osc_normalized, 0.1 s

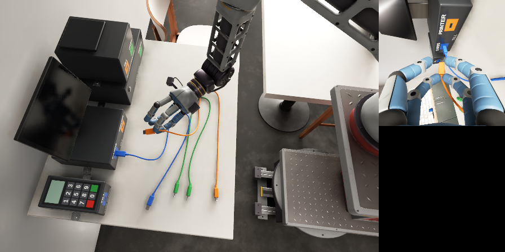R 821 12 84, 67 69 -27, -21 -18 -96, 20, tips 18 -23 146, 18 13 147, -18 7 146, -18 -9 147. Camera 712 311 759, 1 -41 -91, -99 -11 4

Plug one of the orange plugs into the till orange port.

[0.040, -0.029, -0.014, 0.065, 0.018, -0.079, 0.68, 0.000, 0.000, 0.000, 0.000, 0.000, 0.000, 0.000, 0.000, 0.000, 0.000, 0.000, 0.000]
